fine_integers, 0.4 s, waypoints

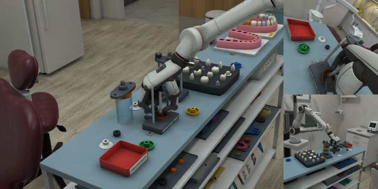R 703 9 42, -2 5 -100, 97 23 -1, 11, tips 24 44 155, 25 90 157, 9 62 105, -14 57 94, -30 56 85. Base. Camera 558 1311 802, 14 -88 -46, -99 -13 -5
70271,908,4209,-19210,-24250,-467,1095,2425,4358,15472,2484,8976,15666,887,6191,10497,-1394,5728,9366,-3008,5555,8478,0,0,0

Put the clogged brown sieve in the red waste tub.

70281,922,4200,-19231,-24258,-475,531,2428,4451,15486,2588,8266,15686,877,6211,10530,-1404,5662,9302,-3042,5547,8498,7,2,2
